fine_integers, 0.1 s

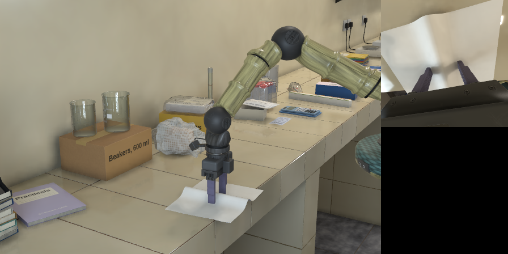R 611 -42 13, 0 0 -100, -63 -77 0, 62. Camera 970 1328 638, -19 -94 -28, -98 20 -1
61103,-4225,1296,-29569,10585,6,6213

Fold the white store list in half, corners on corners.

61193,-4012,864,-29536,10419,13,5613
